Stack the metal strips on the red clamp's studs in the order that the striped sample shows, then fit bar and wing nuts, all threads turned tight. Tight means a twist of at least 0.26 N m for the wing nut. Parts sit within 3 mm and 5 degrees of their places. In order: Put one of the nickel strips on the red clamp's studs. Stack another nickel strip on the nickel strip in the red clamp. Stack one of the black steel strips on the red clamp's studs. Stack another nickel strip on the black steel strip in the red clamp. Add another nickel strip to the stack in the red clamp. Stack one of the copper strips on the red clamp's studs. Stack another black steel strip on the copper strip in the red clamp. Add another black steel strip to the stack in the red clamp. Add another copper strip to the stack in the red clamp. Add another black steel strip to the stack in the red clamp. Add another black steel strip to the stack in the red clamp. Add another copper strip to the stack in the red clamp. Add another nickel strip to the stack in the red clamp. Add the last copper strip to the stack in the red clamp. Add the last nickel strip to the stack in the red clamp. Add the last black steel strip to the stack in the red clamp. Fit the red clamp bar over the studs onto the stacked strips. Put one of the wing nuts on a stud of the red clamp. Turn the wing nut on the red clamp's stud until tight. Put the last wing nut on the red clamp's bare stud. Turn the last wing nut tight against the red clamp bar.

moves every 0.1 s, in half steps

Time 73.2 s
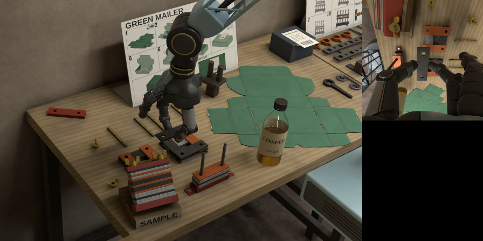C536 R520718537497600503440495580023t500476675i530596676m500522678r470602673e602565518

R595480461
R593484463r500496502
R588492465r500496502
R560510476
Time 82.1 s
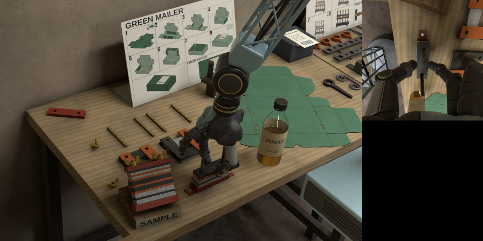C536 R545737529497600502441497580026t500474675i530595676m500523679r470599675e602565517

R500500500t500499500
Rm500500499
Rt500498499m500502499
Rt500496499m500503499
Rm500503500
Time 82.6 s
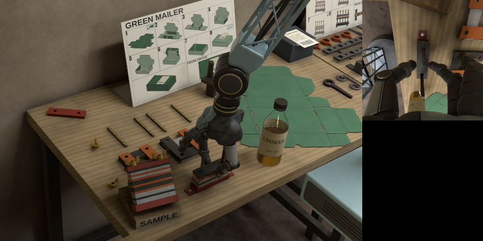C536 R545737529496600502441496580031t500472675i530595676m500526678r470599675e601565517

R500492500t500498500i500510495m500503500r500508495
R500474500500506500500t500499501i500519489r500514491
R501450502500518500500i500520488r500519487
R501428502500538500500i500518488r500515489
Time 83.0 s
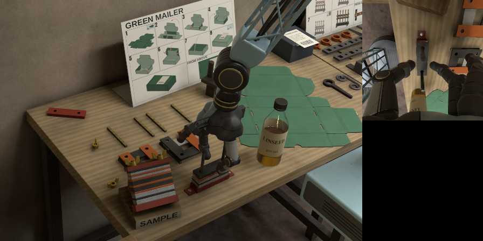C536 R545731529496600502445496584036t500469675i530611667m500528678r470612667e606563516

R498420507500554500500i500512491r500511491
R494432519499562498500i500508494r500507494
R490456533499562498500
R484484547499562498500i500502498
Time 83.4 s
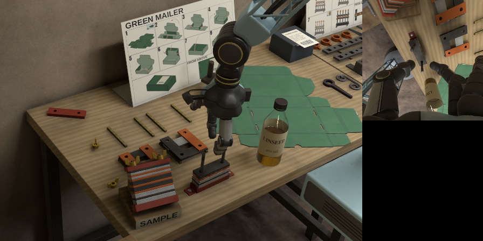C536 R544718533498600503484497599036t500469675i530624658m500528678r470623658e616559511

R481504559499562498500r500501499
R477524573499562498500i500501499
R475540580500562500500i500503497
R473546585502562499500
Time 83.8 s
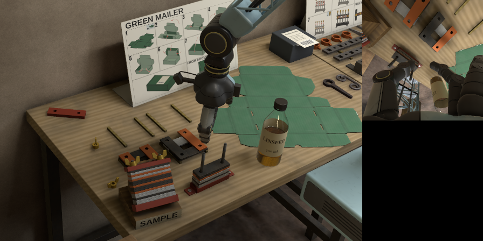C536 R539722547500600502530498595036t500469675i530622660m500529678r470624657e606563515

R475546584502562499500i500504496
R475550578502562499500
R479552566500558500500
R486552542500548500500
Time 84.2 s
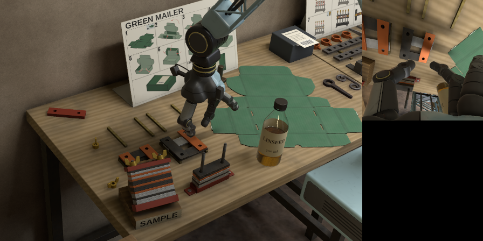C536 R534732563503600502568497573036t500469675i530621660m500529678r470624657e591572521

R496544520503534501500
R499524504503516501500
hold
R500498500
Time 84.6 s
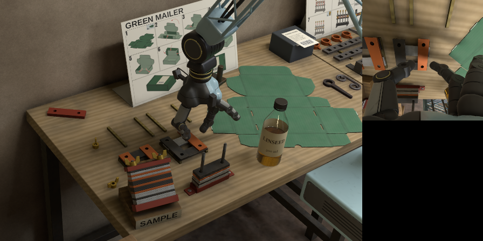C536 R533738566503600502579497561036t500469675i530621660m500529678r470624657e585575522

hold
hold
R500516500
R503534501
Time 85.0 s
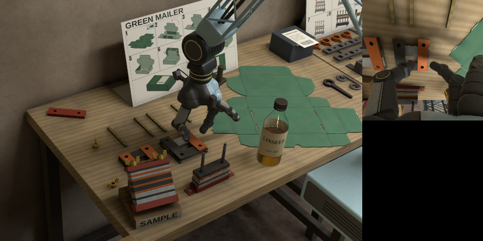C536 R533740566503600502579497562036t500469675i530621660m500529678r470624657e585576522

R501540502
R503530501t500501500i500504497m500499500
R500516500t500504500m500496500
R500508500t500508500m500492500
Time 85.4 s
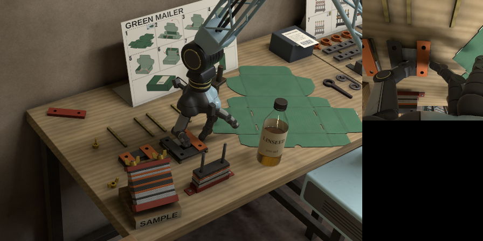C536 R533746566503600502579497562032t500471675i530624658m500526678r470624657e581579525

Rm500494500
R503502501t500506498i500498502m500491497r500498502
Rt500513495i500493506m500479491r500494505
Rt500511495m500481492r500493506
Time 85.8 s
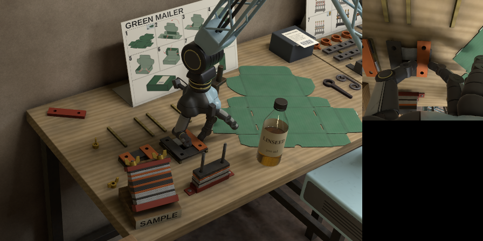C536 R534746566503600502579497562024t500475675i530621661m500522677r470621660e581579525

Rt500512496i500492506m500481493r500492506
Ri500492506r500492506
R500496500i500492506r500492506
R500478500500494500500i500492505r500492505
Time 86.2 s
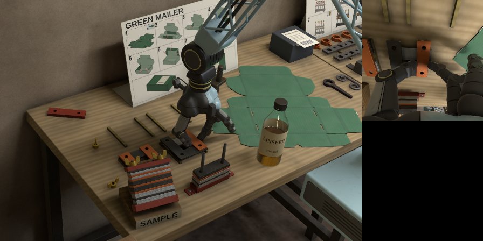C536 R534746566503600502579497562024t500475675i530612667m500522677r470613666e581579525

R500456500500484500500i500492505r500492505
R503434495500466500500t500514496i500492505m500479493r500492505
R504424492500448500500i500492505r500492505
R506424481500440500500t500517494i500494503m500475490r500492504
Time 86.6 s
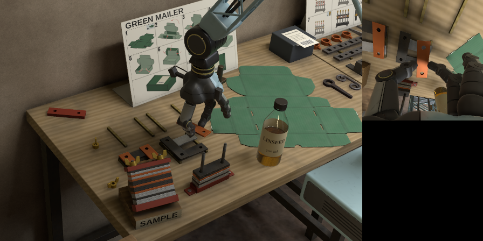C536 R534732565502600503558497582024t500475675i530601674m500522677r470602673e590572523

R512432471500438500500t500519492i500497501m500471487r500494503
R515444457500440500500t500522491i500498501m500467484r500495502
R519452448500440500500t500524490i500497501m500463482r500496502
R523462434499440498500t500527488m500459478
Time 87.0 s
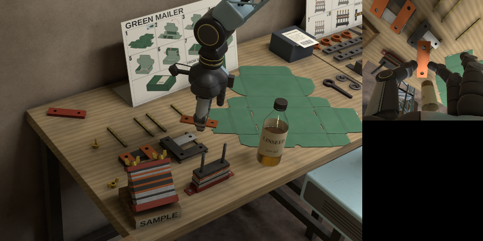C536 R537720555500600504517496599023t500476675i530597675m500522677r470595676e604564519

R526468424499438498500i500497501
R528472419500438500500i500498501m500460479
R528474419500440500500
R526480424499440498500
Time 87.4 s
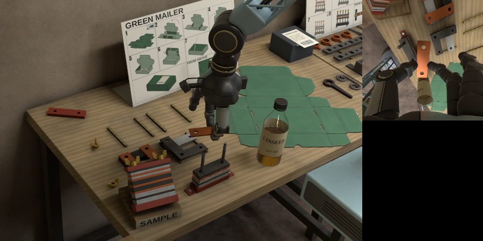C536 R543715539498600504472495596023t500476675i530595676m500522677r470594677e616559513

R523492434499442498500
R515512455497448499500
R511526475497458499500
R504522492498476501500
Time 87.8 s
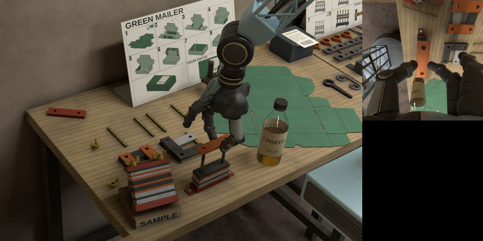C536 R546717530498600503443496582023t500476675i530595676m500522677r470594677e619558512

hold
hold
hold
R498500501
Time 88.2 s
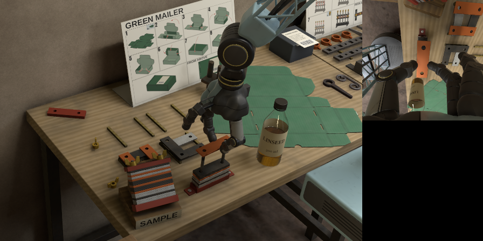C536 R546718530497600503440496580023t500476675i530595676m500522677r470594677e618558512

hold
R500500500497500503500
R502500499492500509500
R503504501492500509500
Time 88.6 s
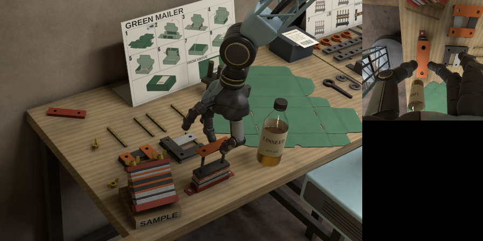C536 R546718530494600500440497580023t500476675i530595676m500522677r470594677e619558513

R503508501496500506500
R500510500
hold
hold
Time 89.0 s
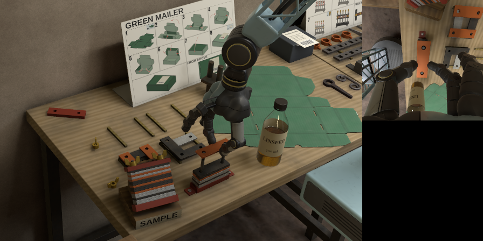C536 R546720530492600499440497580023t500476675i530595676m500522677r470594677e619558514

hold
hold
R500520500
R500542500
R500556500
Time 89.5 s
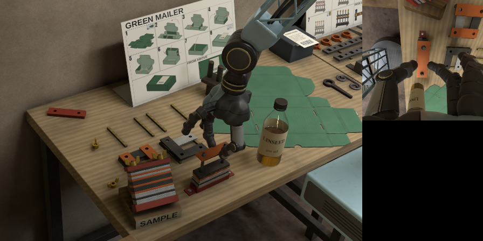C536 R546723530492600499440497580023t500476675i530595676m500522677r470594677e615560516

R500556500
R502544499
R500532500t500520492m500468486
R500516500t500507498m500489497
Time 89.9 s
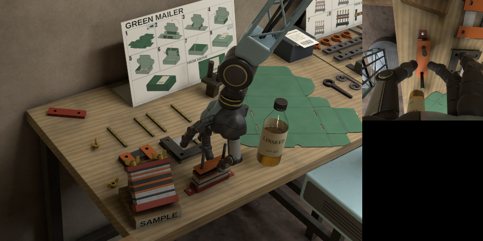C536 R546734530493600498440497580023t500476675i530595676m500522677r470594677e606563519

R500506500t500499500m500500501
Rm500500499
R502500499t500499500m500500499
Rm500500499
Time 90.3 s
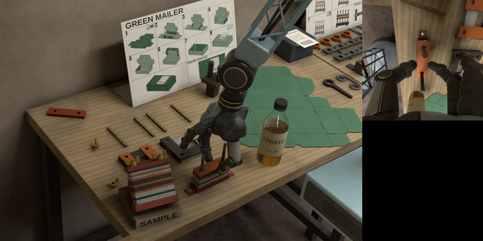C536 R546735530492600498440497580028t500473675i530595676m500525678r470594677e605564519

Rt500498500m500502500
Rt500497500m500503500
hold
R500496500500498500500i500510495m500502500r500510495
R500478500500494500500t500498500i500517491r500517491
R500454500502484499500i500517490m500501500r500517490
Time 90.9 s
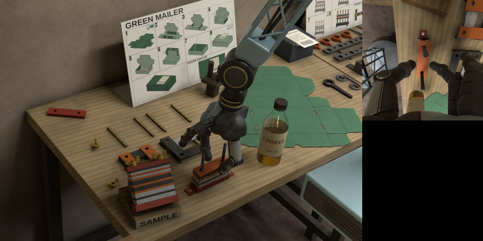C536 R546733530492600498438497579034t500470675i530604672m500528678r470603672e607563519

R501426502502466499500i500516489r500516489
R497412503501448497500i500513490m500501500r500514489
R490418509501440497500i500511492r500511491
R482440516501436497500
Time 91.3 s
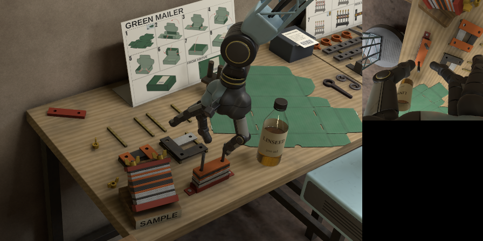C536 R545717531494600498416496555036t500469675i530622660m500529678r470621660e621558516

R471470528501436497500i500503497
R460498540501436497500r500502499
R452526552501438497500i500502498
R443546558504438499500i500503497
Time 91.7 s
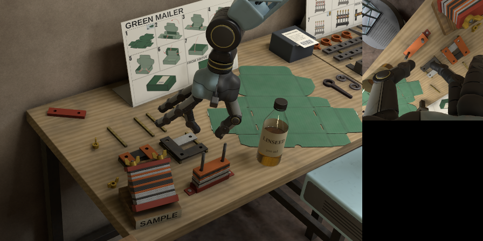C536 R537715538496600497401497511036t500469675i530621660m500529678r470625656e616560523

R440558562504438501500
R439560560503438501500i500505496
R443564558503438501500
R450564554503440503500i500503497
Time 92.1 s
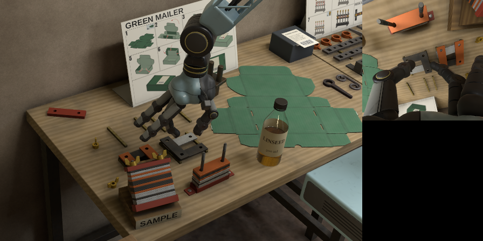C536 R525728551498600497406497466036t500469675i530624658m500529678r470625657e601571539

R467560534503450503500
R484550516503462503500
R495528504503480501500
R498508501501494502500
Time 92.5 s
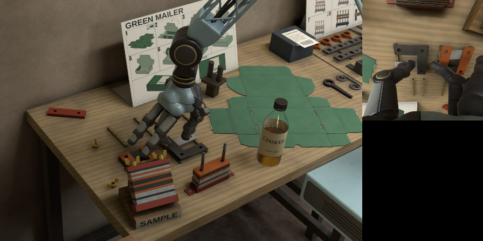C536 R520738556498600498420497440036t500469675i530625657m500529678r470625657e594578548

R500500500501500502500
hold
hold
hold
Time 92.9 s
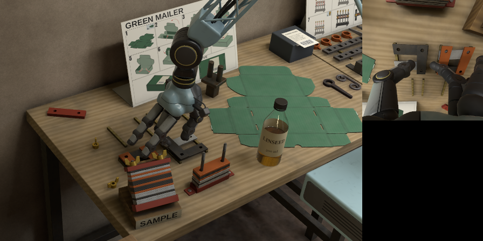C536 R520738556497600498420497440036t500469675i530625657m500529678r470625657e594578547

hold
hold
R502516499
R504532501
R504538501
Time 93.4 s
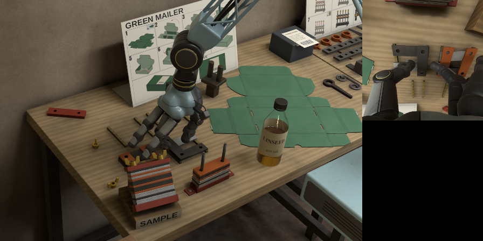C536 R521741556498600498420497440036t500469675i530625657m500529678r470625657e592580548

R500530500t500501500m500499500
R501518497t500504500m500495500
R500508500t500508500m500492500
Rt500503500m500498500
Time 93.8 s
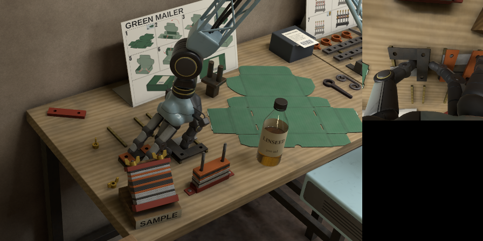C536 R521746556498600498420497440029t500472675i530625657m500525678r470625657e590582549

R500500500t500506498i500497502m500490497r500498501
Rt500516494i500493506m500474489r500495504
Rt500526489i500492506m500461480r500493506
Rt500526488i500492506m500461479r500492506
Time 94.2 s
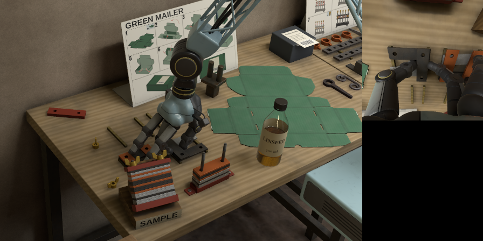C536 R521746556498600498420497440024t500475675i530619662m500522677r470620660e590582549

Rt500528488i500492506m500460479r500492506
R500496500i500492505r500492506
R500478500500506500500i500492505r500492505
R502456499500516500500i500492505r500492505
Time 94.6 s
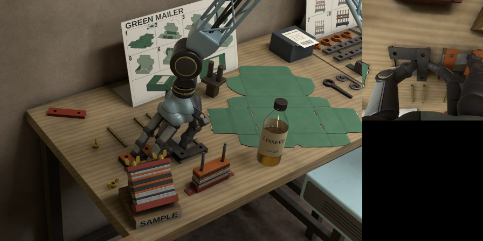C536 R521745556498600498419497441023t500476675i530609668m500522677r470610668e590581549

R503434497501536502500i500492505r500492505
R506424494500552500500i500492504r500492505
R510426486500560500500i500492504r500492504
R518434477500562500500i500493504
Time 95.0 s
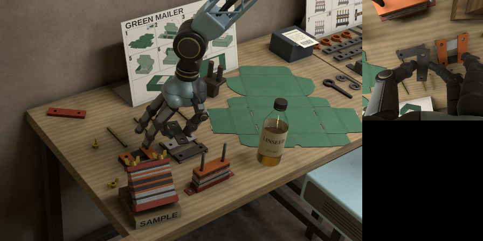C536 R522730555496600499404496471023t500476675i530599674m500522677r470600674e598573539

R525444467500562500500r500496502
R533450458500560500500r500496502
R540460447499560498500
R546468441499560498500
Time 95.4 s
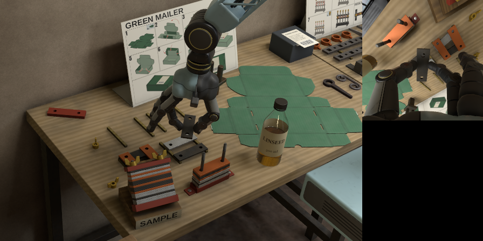C536 R527721548496600501401496510023t500476675i530595676m500522677r470596676e607565526

R549472436500562500500
R549474436500562500500
R545478439500562500500
R542490447497560499500
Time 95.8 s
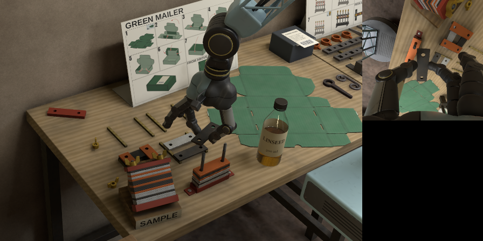C536 R538714533497600503418496558023t500476675i530595677m500522677r470594677e616559514

R528510464497552499500
R515526481499542498500
R504522492499524498500
hold
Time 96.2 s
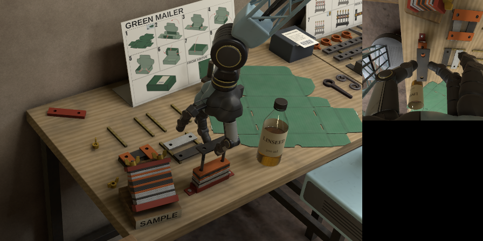C536 R542718527498600503440497580023t500476675i530595677m500522677r470594677e616559511

R503498501
hold
R500500500500500500500
R500504500502500499500
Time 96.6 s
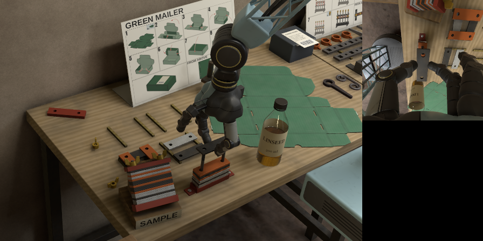C536 R542718527498600503440497580023t500476675i530595677m500522677r470594677e616559511

R500508500
R500510500501500497500
R500514500
R500526500
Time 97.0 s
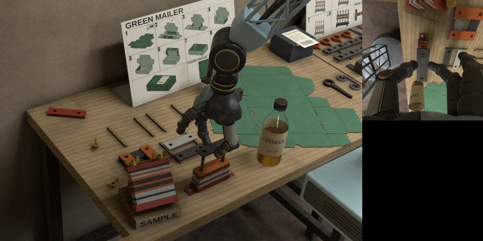C536 R542720527499600504440497580023t500476675i530595677m500522677r470594677e613560511

R500540500
R500550500
R500550500
R500542500501500502500
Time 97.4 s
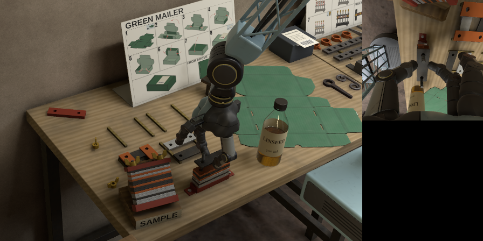C536 R542730527500600503440497580023t500476675i530595677m500522677r470594677e605563513

R500530500t500520492m500469486
R502514499t500507498m500489497
R500506500t500499500m500500501
Rm500500499
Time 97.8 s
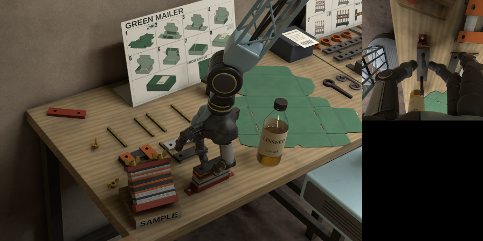C536 R542734527499600504440496580025t500475675i530595677m500523678r470594677e601565514

R501500502m500500499
Rt500500499m500500499
Rt500498500m500502500
R500496500t500497500m500502500
R500478500
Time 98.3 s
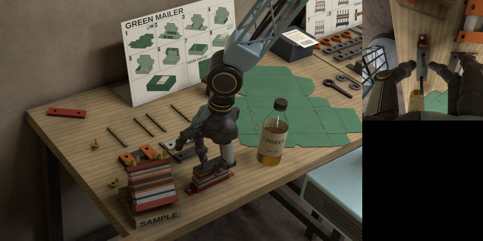C536 R542734528499600504440496580031t500472675i530595677m500526677r470594677e601565514

R500454500t500499500i500502499m500501500r500502499
R499428509497500499500t500499500i500516491m500502500r500516491
R492418521t500499501i500519489m500502501r500520488
R479448551497500499500t500498501i500519488r500519488
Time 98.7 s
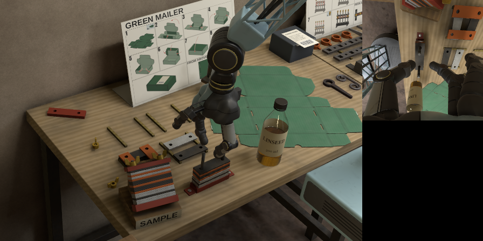C536 R541719531499600503440497580034t500470675i530610668m500528678r470610668e612560513

R468492576497500499500i500515489m500501501r500514490
R460532591i500511491m500501500r500510492
R463552588497500499500i500507494r500507494
R470564577i500504497r500505496
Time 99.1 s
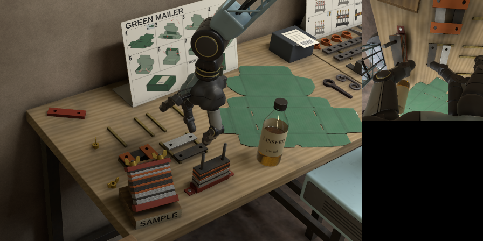C536 R534724546500600501440499580036t500469676i530623658m500529678r470622659e604565522

R473572566498500501500
R481568540
R493554517
R499528504
